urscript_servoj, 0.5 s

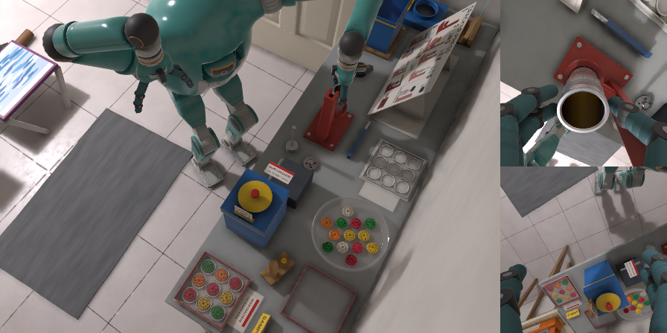R joints 24 142 40 88 -35 114 128, 336 -283 448, 0 0 -100, 0 100 0, 126, tips 0 -75 146, 12 74 147, -12 74 147. L joints 114 80 -71 110 -74 95 21, 473 243 176, 0 0 -100, 81 -58 0, 54, tips 0 35 145, 12 -36 147, -12 -34 146. Torso joints 395. Base. Camera 1049 -474 1440, -37 23 -90, 57 82 -2
servoj([0.4118, 2.4710, 0.6987, 1.5357, -0.6050, 1.9910, 2.2305]) # right
rq_move(0) # right
set_thumb([0.000, -0.075, 0.146]) # right
set_index([0.012, 0.074, 0.147]) # right
set_middle([-0.012, 0.074, 0.147]) # right
servoj([1.9898, 1.4050, -1.2375, 1.9169, -1.2956, 1.6541, 0.3650]) # left
rq_move(147) # left
set_thumb([0.000, 0.035, 0.145]) # left
set_index([0.012, -0.036, 0.147]) # left
set_middle([-0.012, -0.034, 0.146]) # left
set_torso([0.395])
set_base([0.000, 0.000, 0.0000])

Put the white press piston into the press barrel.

servoj([2.0214, 1.4037, -1.2179, 1.8976, -1.2683, 1.6971, 0.3640]) # left
rq_move(145) # left
set_thumb([0.000, 0.037, 0.146]) # left
set_index([0.012, -0.035, 0.146]) # left
set_middle([-0.012, -0.036, 0.147]) # left
set_base([0.000, 0.000, -0.0002])
